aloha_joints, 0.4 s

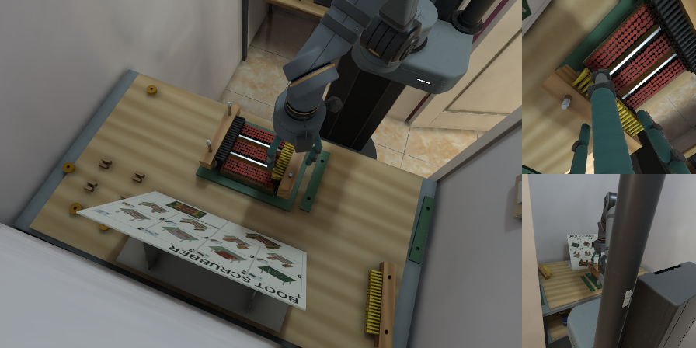R joints 14 9 18 117 -14 53 -36, 494 -161 119, -2 0 -100, -1 -100 0, 95. Torso joints 758. Base. Camera 886 -119 838, -40 -11 -91, -37 93 5
[0.249, 0.155, 0.319, 2.050, -0.252, 0.916, -0.630, 0.74, 0.758, 0.000, 0.000, 0.000]

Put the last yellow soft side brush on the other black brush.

[0.255, 0.142, 0.272, 2.003, -0.285, 1.028, -0.658, 0.74, 0.758, 0.000, 0.000, 0.000]
